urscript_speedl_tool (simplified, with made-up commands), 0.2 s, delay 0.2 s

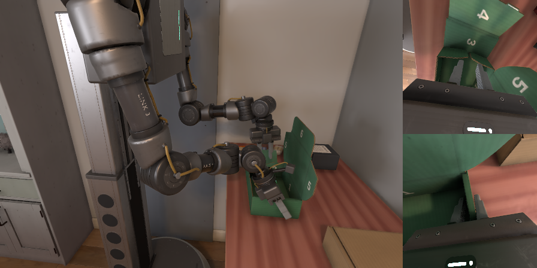R 270 489 529, 54 81 -22, -13 -18 -98, 22. L 263 416 767, 13 99 -4, 99 -13 -2, 30. Base. Camera 513, 0 38 92, 100 0 0

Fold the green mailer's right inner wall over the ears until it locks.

right: speedl(in_tool([0.000, 0.000, 0.000, 0.00, 0.00, 0.00]), a=5)
right: rq_move(208)
left: speedl(in_tool([0.114, 0.104, -0.066, -0.41, -0.18, -1.61]), a=5)
left: rq_move(185)
set_base([0.000, 0.000, 0.00])
